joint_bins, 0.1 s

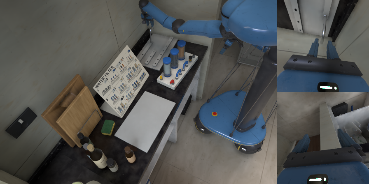R joints -26 -17 127 0 -92 0, 355 -82 734, 27 13 -95, -43 90 0, 94. L joints 20 64 45 17 -103 -70, 733 392 965, 18 -24 -96, 81 59 0, 30. Torso joints 571. Base. Camera -616 1003 1988, 59 -17 -79, -43 -89 -13

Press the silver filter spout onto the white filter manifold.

128 128 128 128 128 128 255 128 127 127 129 130 127 82 128 128 128 128
